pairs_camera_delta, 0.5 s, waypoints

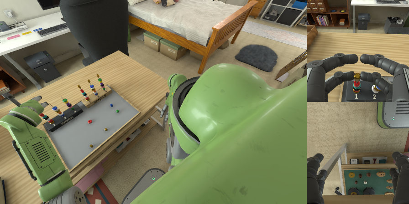R 115 54 797, 0 59 80, -68 59 -44, 126, tips 18 -74 147, 18 74 147, -18 74 147, -18 -74 147. L -579 18 585, -63 -18 76, 69 -59 43, 2, tips 18 11 129, 18 -8 128, -18 -12 130, -18 12 130. Base. Camera 669, 0 -59 -81

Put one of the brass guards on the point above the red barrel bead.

L: position x=+1 y=+3 z=+3 thumb thumb_x=+0 thumb_y=+0 thumb_z=+0 index index_x=+0 index_y=+0 index_z=+0 middle middle_x=+0 middle_y=+5 middle_z=-2 ring ring_x=+0 ring_y=-4 ring_z=-2 | base forward=+0 left=+0 turn_left=+0.0
